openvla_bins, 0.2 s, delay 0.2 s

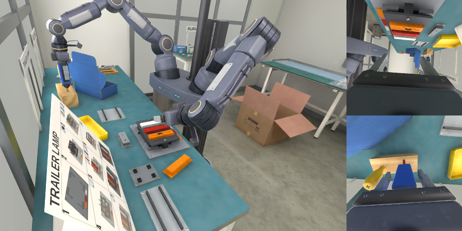R -558 -210 979, -10 86 50, 61 45 -65, 75. L -19 4 725, -47 2 88, -87 17 -46, 90. Base. Camera 525, 10 -86 -50

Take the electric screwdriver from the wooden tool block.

128 128 128 128 128 128 32 128 128 128 128 128 128 209 128 128 128
